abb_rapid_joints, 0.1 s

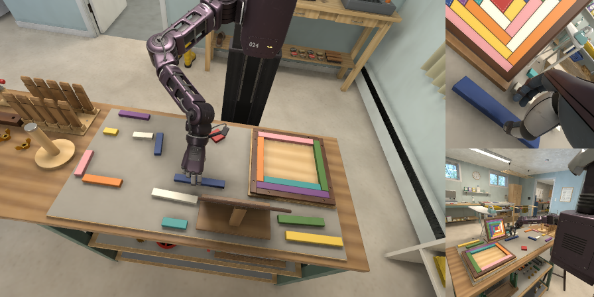R joints 77 37 -88 80 51 -57 54, 632 -162 57, 0 -1 -100, 100 -1 0, 31, tips 13 18 105, 20 61 105, 5 61 105, -8 34 55, -18 33 50. Torso joints 647. Base. Camera 957 -102 665, -59 1 -81, -11 99 9
MoveAbsJ [76.6,37.4,-88.3,79.9,50.7,-57.2,54.3], vmax, fine, tool0;
g_MoveTo 30.8;
Set_thumb [12.7,17.9,104.6];
Set_index [19.8,61.1,105.3];
Set_middle [5.5,61.4,104.9];
Set_ring [-8.1,34.1,55.4];
Set_little [-17.6,33.3,49.6];
Set_torso [647.3];
Set_base [0.0,0.0,0.0];

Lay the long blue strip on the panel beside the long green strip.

MoveAbsJ [76.3,37.2,-88.4,79.6,50.5,-56.9,54.4], vmax, fine, tool0;
Set_thumb [12.8,17.7,104.6];
Set_middle [5.5,61.1,104.9];
Set_ring [-8.1,34.4,55.3];
Set_little [-17.4,33.3,49.7];
Set_base [0.1,0.0,0.0];
